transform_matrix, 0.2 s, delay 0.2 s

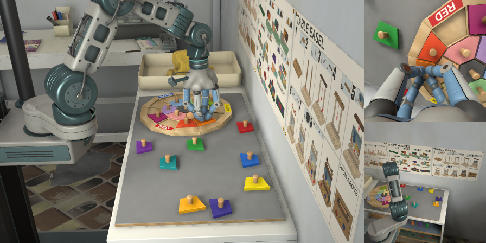R 529 71 52, 6 -7 -100, 28 96 -5, 7, tips 0 -11 156, 14 0 156, 0 15 157, -13 0 157. Base. Camera 490 -1137 655, -2 89 -46, 100 1 -3
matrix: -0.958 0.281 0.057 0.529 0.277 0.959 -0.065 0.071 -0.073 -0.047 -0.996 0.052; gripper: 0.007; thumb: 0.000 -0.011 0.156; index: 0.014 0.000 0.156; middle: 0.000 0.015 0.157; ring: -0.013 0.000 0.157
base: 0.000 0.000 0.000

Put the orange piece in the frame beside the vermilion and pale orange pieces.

matrix: -0.960 0.279 0.023 0.528 0.278 0.960 -0.009 0.074 -0.025 -0.002 -1.000 0.047; gripper: 0.000; thumb: 0.000 0.001 0.150; index: -0.005 0.000 0.145; middle: 0.000 -0.004 0.145; ring: 0.006 0.000 0.146
